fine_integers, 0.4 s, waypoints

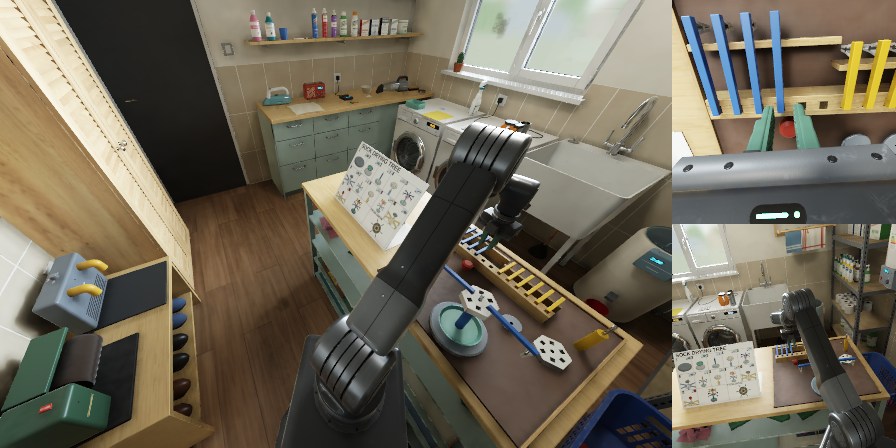R 538 -440 104, 0 0 -100, -79 -61 0, 21. Base. Camera -85 8 712, 73 10 -68, 13 -99 0
53767,-44000,10405,28202,-13841,-82,2102,0,0,0

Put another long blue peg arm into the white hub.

55208,-45018,8507,27940,-14356,-38,2102,7,-1,4
